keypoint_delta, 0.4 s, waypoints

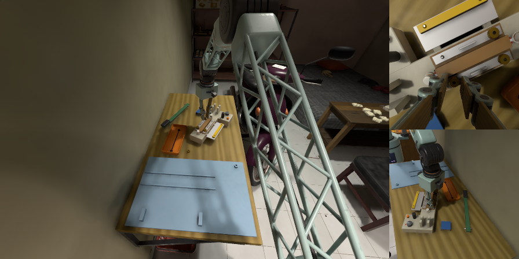R 74 666 871, 0 100 0, -89 0 -46, 27. Camera 760, 0 68 74, 100 0 0

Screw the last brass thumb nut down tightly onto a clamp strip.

R489474475495500516506500485
